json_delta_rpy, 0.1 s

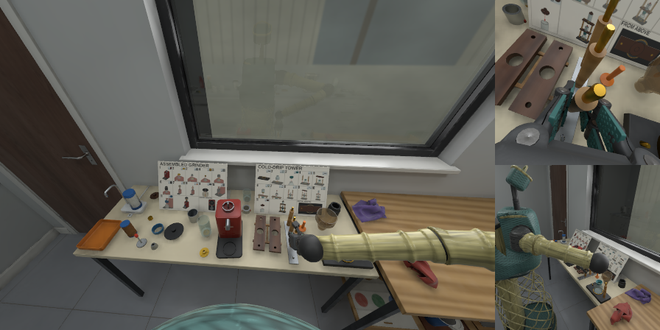R 607 -66 80, 59 17 -79, 27 -96 0, 21. Base. Camera 133 25 840, 76 23 -60, 29 -96 0

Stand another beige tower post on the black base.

{"arm": {"position": {"x": -0.1, "y": 0.3, "z": 4.4}, "grip": 0.10}}
